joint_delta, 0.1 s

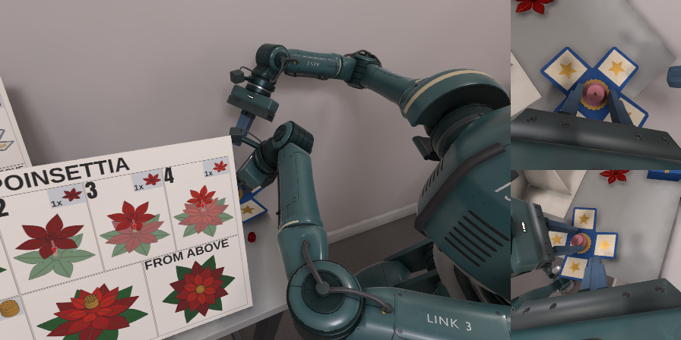R joints 51 74 -43 109 -81 71 -27, 466 -293 94, 32 48 -82, 84 -55 0, 0. L joints 74 -12 -84 80 -139 82 66, 470 -200 33, 53 -23 -82, -40 -91 -1, 45. Torso joints 329. Base. Camera 456 326 539, -5 -75 -65, -100 -1 10

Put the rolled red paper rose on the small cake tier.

R500500500500500500500504 L508501508506507509498500 B500500500
